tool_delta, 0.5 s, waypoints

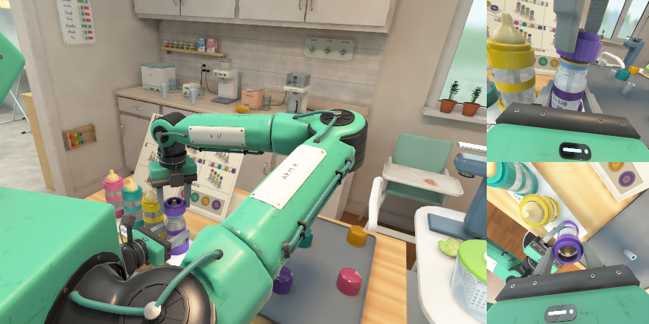R -156 432 643, 0 100 0, 90 0 43, 56. L -154 519 648, 55 10 83, 83 1 -56, 54. Base. Camera 585, 3 42 91, 100 -6 0

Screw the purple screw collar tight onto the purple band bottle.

R500501520500500500490 L500500500500500500490 B500500500
